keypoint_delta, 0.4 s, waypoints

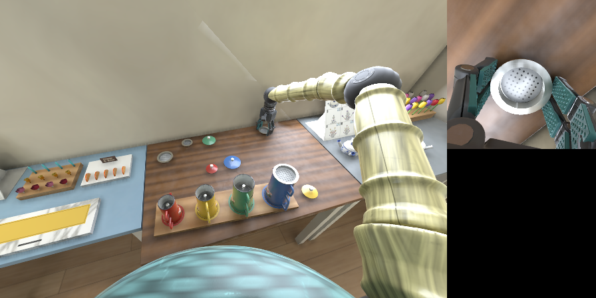R 259 666 832, 0 100 0, -66 0 75, 72. Base. Camera 1489, 0 71 70, 100 0 0

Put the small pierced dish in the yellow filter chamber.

R451389422497500511503500490 B500500500
